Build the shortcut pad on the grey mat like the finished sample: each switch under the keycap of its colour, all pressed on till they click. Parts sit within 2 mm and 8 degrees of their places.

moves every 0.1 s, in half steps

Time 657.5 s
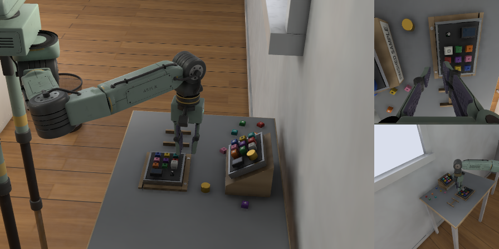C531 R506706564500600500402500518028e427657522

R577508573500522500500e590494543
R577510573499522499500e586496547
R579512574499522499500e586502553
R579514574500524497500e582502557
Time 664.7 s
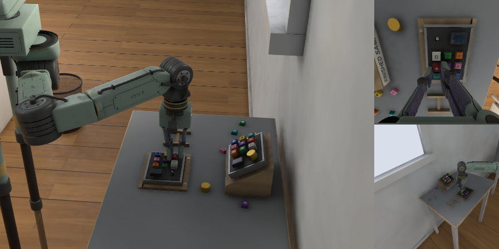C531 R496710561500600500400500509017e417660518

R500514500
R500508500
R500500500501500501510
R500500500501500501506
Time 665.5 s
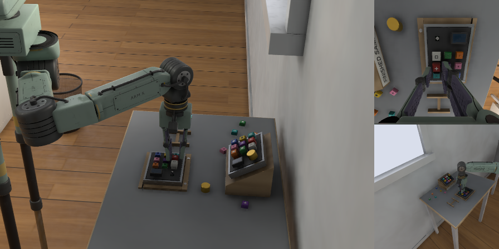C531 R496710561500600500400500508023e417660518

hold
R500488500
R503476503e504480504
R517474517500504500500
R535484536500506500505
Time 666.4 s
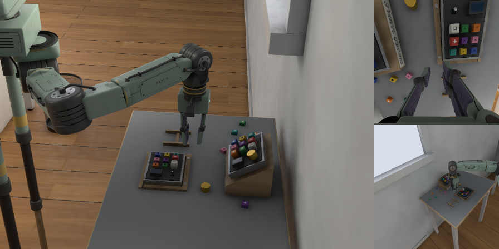C531 R510705576499600500401499516028e436655526

R579502580499512499500
R580506581500512497500
R580508581500512497500e583500567
R580512581501512499500e582502574
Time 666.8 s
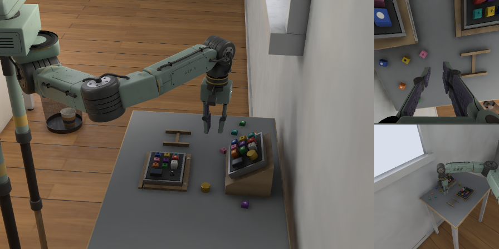C531 R527706592499600500403499524028e454655539

R576514577501510499500e575504575
R569516570500510497500e562504571
R553516554500508497500
R538514536500506497500
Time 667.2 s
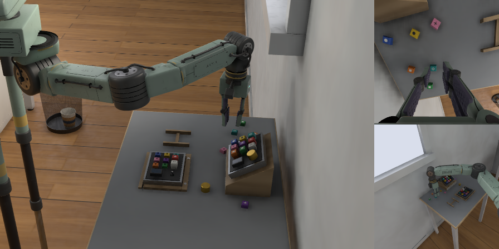C531 R540709607499600500405499531028e468656553

R520512517
R508508506
hold
R499502499500500500500
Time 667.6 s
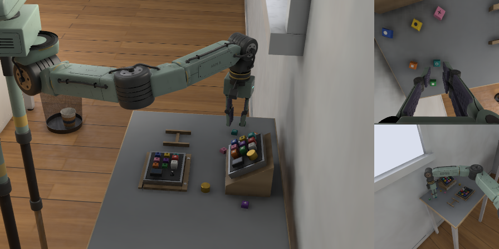C531 R543711609500600500405500532028e469657556

hold
hold
hold
R499516499500498500500
R499530499500496500500
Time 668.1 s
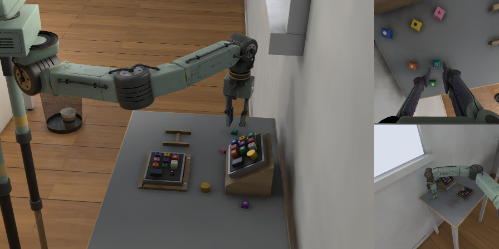C531 R543712609500600500405500532028e469657556

R499534499
R500524497
R500514500
R500506500
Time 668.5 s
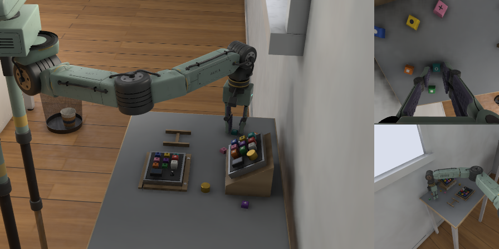C531 R543717608500600500405500530028e469660555

hold
R500500500500500500481
hold
hold
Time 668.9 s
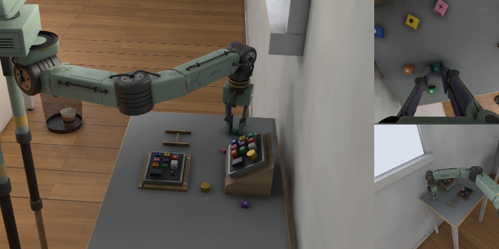C531 R543717608500600500405500530021e470661555

hold
hold
hold
hold
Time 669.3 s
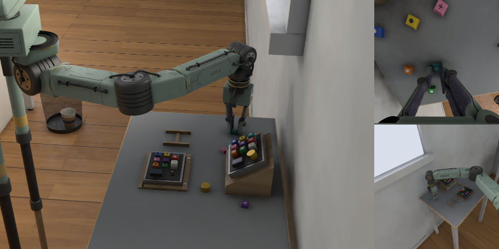C531 R543717608500600500405500530017e470661555

hold
R500498500
R500482500
R497466497e497478500
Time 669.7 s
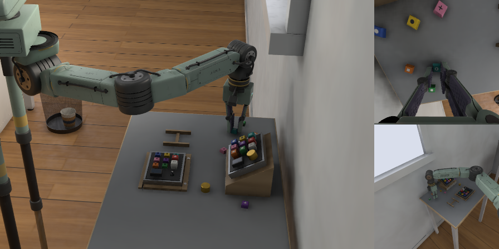C531 R543715608500600500405500530017e469660555

R485460487500498500500e487474487
R470464473500494500500e476480470
R451468456500492500500e458486449
R435466443500490500500e442482436
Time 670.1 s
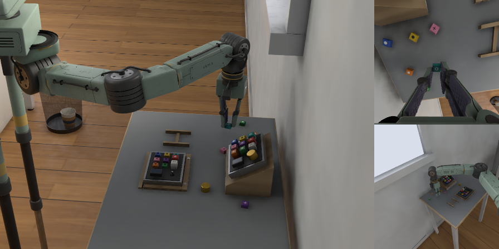C531 R535708602501600500404501526017e464656549

R425472433501490501500e432484432
R423476430500488503500
R418484429500488503500
R420488430500488503500
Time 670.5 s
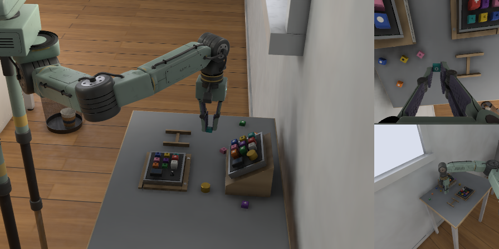C531 R519703588501600500402501519017e449653535

R420494427501488501500e410500440
R418500426500488500500
R420504430499490501500
R428508439500490503500
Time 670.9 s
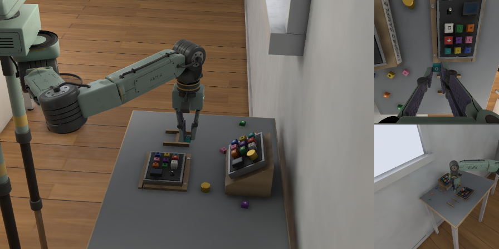C531 R503703574501600500401501511017e431655524

R448510453500492503500
R463510466
R482508484499498501500
R494508494e492498497
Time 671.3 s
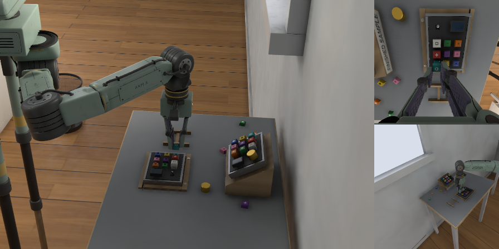C531 R496705568500600500400500508017e421657520

R500504500e497492500
Re501496501
hold
R500500500
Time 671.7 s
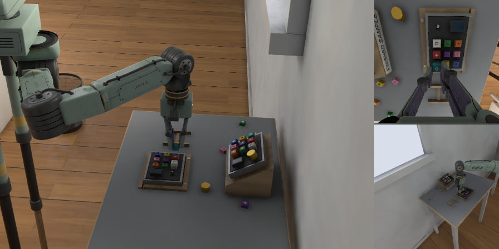C531 R497705568500600500400500508017e421657520

hold
hold
R500510500
R500520500
R500522500
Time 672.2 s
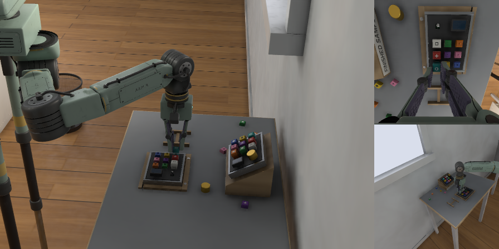C531 R497708568500600500400500508017e421658520

R500514500
R500510500
R500510500
R500514500
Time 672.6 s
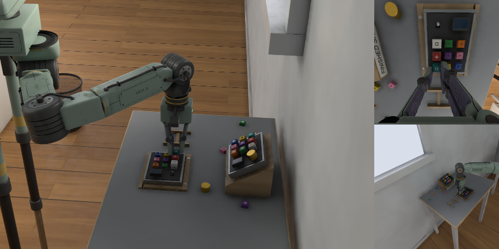C531 R497710568500600500400500508017e421659519

R500514500
R500508500
R500502500501500501510
R500500500501500501506
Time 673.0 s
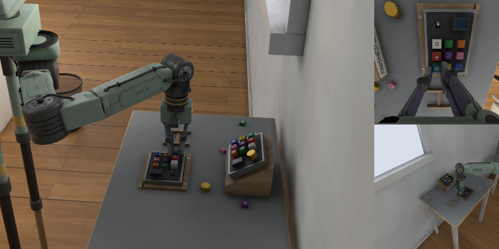C531 R497710568500600500400500508021e421660519

hold
hold
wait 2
R500486500
R503476500e500480503
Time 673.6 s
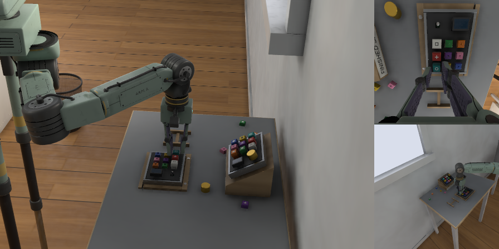C531 R497709568500600500400500508023e421660519

R518478510500504500500
R539488523500510500505
R563498539500516500500
R580502547500522500500
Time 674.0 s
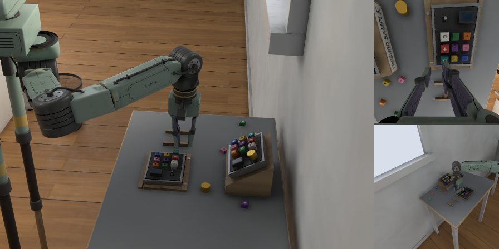C531 R504706572500600500401500514027e429657523

R587508551500524500500e590494546
R590510554500524500500e587492551
R590514554499524499500e582496554
R592514556500526497500e582502560
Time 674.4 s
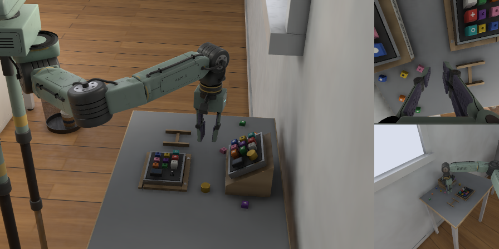C531 R522708583499600500405499530028e447656533

R592516556500526497500e577504564
R589516553501524499500
R592516553499524499500
R592516553499524499500
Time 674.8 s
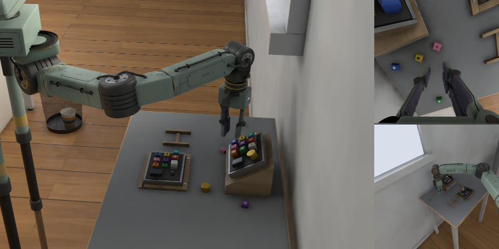C531 R540711594499600500412499547028e463657547

R586512553500524497500e565506585
R578508547500522497500e553502582
R559500534500518497500
R542498523500512497500
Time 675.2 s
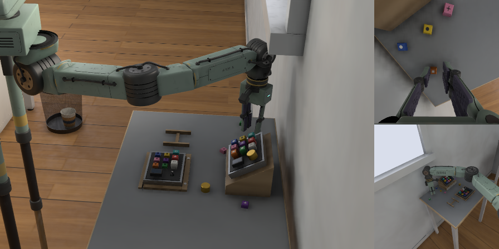C531 R556712603499600500420499560028e475658565

R524500510
R510504504
hold
hold
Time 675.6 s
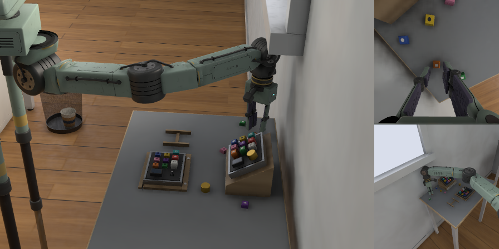C531 R559713605500600500421500562028e477659568

hold
hold
hold
R500510500
R499520499500498500500
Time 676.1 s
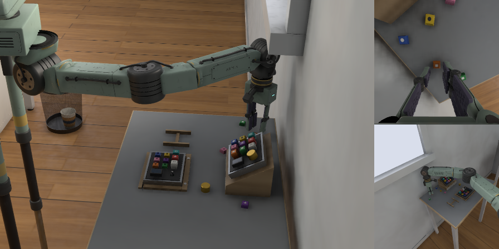C531 R559714605500600500421500562028e477659568

R499524499
R500518500
R500510500
R500504500
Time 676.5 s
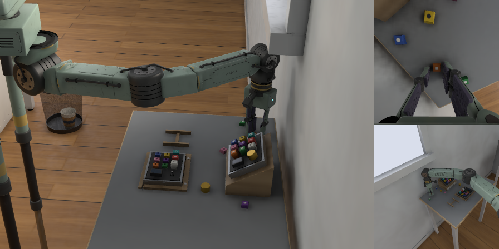C531 R559717605500600500421500561028e477661567

R500502500
R500502500500500500481
R500500500
hold
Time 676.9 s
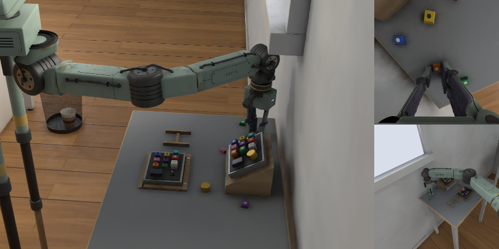C531 R559717604500600500421500561018e477661567

hold
hold
hold
hold
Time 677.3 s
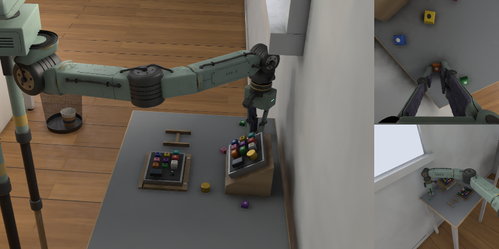C531 R559717604500600500421500561017e477661567

hold
R500498500
R500484500
R497468497500498500500
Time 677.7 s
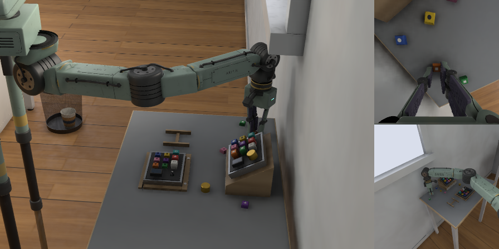C531 R559715604500600500421500561017e476661567

R479472487500494500500e485478476
R456488473500490500500
R434498456500486500500
R417494444501482501500
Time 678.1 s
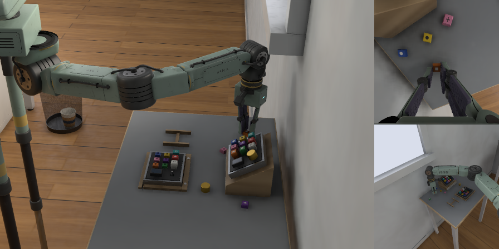C531 R549712598501600500416501554017e471658557

R407490440500480503500e428492408
R404488440500480503500e425488416
R403484439500480503500e418488420
R401482437501478501500e414492425
